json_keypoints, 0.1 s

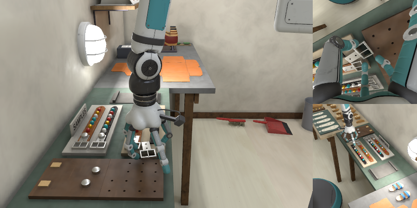R 443 248 25, 3 -5 -100, 81 58 0, 56, tips 0 -36 147, 113 -36 129, 21 29 147, -21 29 147, -112 -36 129. Base. Camera 134 798 437, 41 -82 -40, -90 -44 -1
{"arm": {"points": [439.4, 253.9, 145.0, 411.7, 226.1, 25.4, 473.8, 270.2, 25.0], "thumb": [0.0, -36.1, 146.7], "index": [112.7, -36.3, 129.0], "middle": [21.1, 29.3, 146.6], "ring": [-21.2, 29.2, 146.6], "little": [-112.2, -36.3, 129.4]}, "base": [0.0, 0.0, 0.000]}

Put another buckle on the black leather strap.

{"arm": {"points": [439.0, 253.1, 141.0, 411.3, 225.3, 21.4, 473.1, 269.2, 21.0], "thumb": [0.0, -35.7, 146.6], "index": [112.2, -36.0, 129.4], "middle": [20.5, 28.7, 146.6], "ring": [-20.7, 28.8, 146.6], "little": [-111.9, -36.1, 129.6]}, "base": [-0.1, -0.2, 0.000]}
